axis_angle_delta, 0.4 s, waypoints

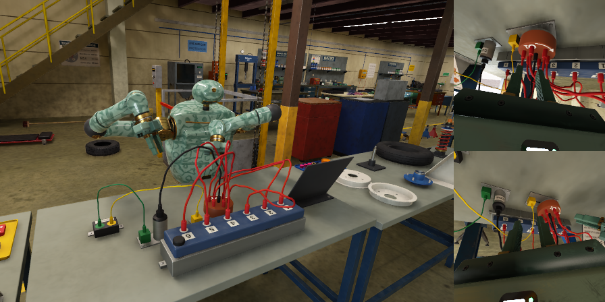R 433 -351 282, 38 27 -88, -58 82 0, 28. L 476 -113 188, 62 -35 -70, 49 87 0, 25. Base. Camera 1447 -627 627, -82 48 -31, 49 87 6

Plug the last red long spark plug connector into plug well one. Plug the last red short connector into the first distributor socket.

right position: -0.7 -0.8 0.5; rotation: -0.63 0.77 0.11 2.6
left position: -2.7 0.3 3.5; rotation: 0.75 0.65 0.14 0.3
base: 0.0 0.0 0.0
